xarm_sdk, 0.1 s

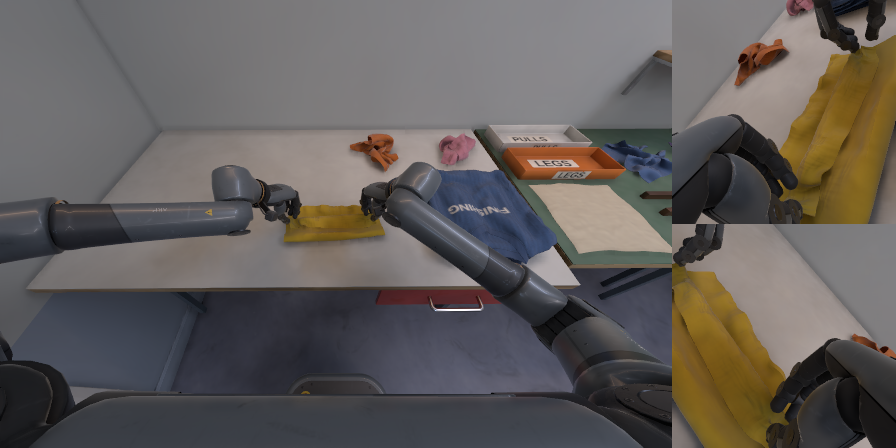R 564 -102 851, 1 0 -100, 89 46 0, 10, tips 17 36 122, 25 62 124, 6 62 124, -14 63 121. L 551 135 854, 2 -1 -100, -84 54 -2, 10, tips 17 -35 123, 25 -61 124, 6 -63 124, -14 -62 121. Base. Head 0 52. Camera 126 0 1359, 62 0 -78, 0 -100 0
right.set_servo_cartesian([564.0, -102.5, 851.2, 179.7, 0.2, 117.3])
right.set_gripper_position(85)
right.move_thumb(17.1, 35.5, 122.4)
right.move_index(24.8, 61.5, 124.3)
right.move_middle(5.6, 61.7, 124.0)
right.move_ring(-14.0, 62.6, 121.0)
left.set_servo_cartesian([551.4, 134.9, 854.4, -178.9, 0.0, -122.6])
left.set_gripper_position(90)
left.move_thumb(17.4, -34.9, 122.8)
left.move_index(24.7, -60.6, 124.3)
left.move_middle(5.6, -62.6, 124.4)
left.move_ring(-13.9, -62.2, 121.1)
base.move(0.0, 0.0, 0.0)
head.move(0.1, 51.6)

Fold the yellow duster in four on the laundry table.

right.set_servo_cartesian([550.2, -100.4, 850.6, 179.7, 0.3, 115.3])
right.set_gripper_position(0)
right.move_thumb(17.6, 39.3, 121.2)
right.move_index(24.8, 58.6, 123.1)
right.move_middle(5.6, 59.7, 123.1)
right.move_ring(-14.1, 62.8, 120.9)
left.set_servo_cartesian([542.7, 121.2, 853.3, -179.6, 0.2, -116.3])
left.set_gripper_position(121)
left.move_thumb(17.3, -31.9, 123.9)
left.move_index(24.7, -62.1, 124.8)
left.move_middle(5.6, -62.2, 124.9)
left.move_ring(-14.3, -62.6, 121.1)
head.move(0.3, 51.6)
